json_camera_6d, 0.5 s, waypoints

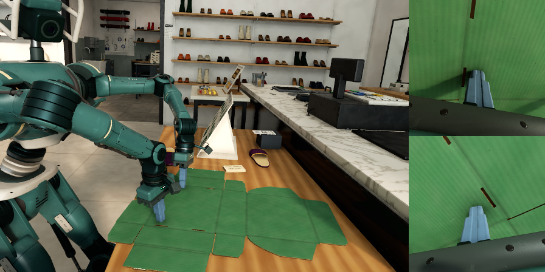R -127 232 906, 5 91 41, -52 37 -77, 0. L -79 174 1128, -7 99 10, -18 8 -98, 0. Base. Camera 484, 5 -96 -26
{"right": {"position": [-0.127, 0.232, 0.906], "rotation": [0.854, 0.174, -0.490, -0.518, 0.374, -0.770], "gripper": 0.000}, "left": {"position": [-0.079, 0.174, 1.128], "rotation": [0.980, 0.090, -0.175, -0.183, 0.083, -0.980], "gripper": 0.000}, "base": [0.000, 0.000, 0.000]}

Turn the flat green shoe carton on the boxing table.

{"right": {"position": [-0.131, 0.233, 0.913], "rotation": [0.879, 0.168, -0.446, -0.475, 0.375, -0.796], "gripper": 0.001}, "left": {"position": [-0.091, 0.174, 1.139], "rotation": [0.989, 0.078, -0.126, -0.133, 0.088, -0.987], "gripper": 0.000}, "base": [0.000, 0.000, 0.000]}
